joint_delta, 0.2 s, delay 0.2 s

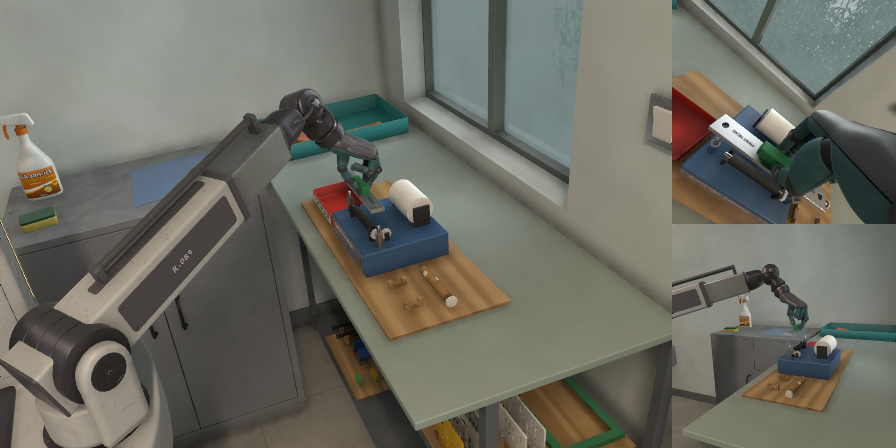R joints -34 105 132 -22 -75 36, 651 340 181, 0 0 -100, 100 -4 0, 10, tips 15 35 121, 23 61 122, 6 60 122, -8 29 65, -17 31 57. Torso joints 620. Camera 218 -816 787, 26 83 -49, 93 -36 -11

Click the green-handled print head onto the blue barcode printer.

R503470491507532496490t502524489i498487496m499487493r500500498l500500501
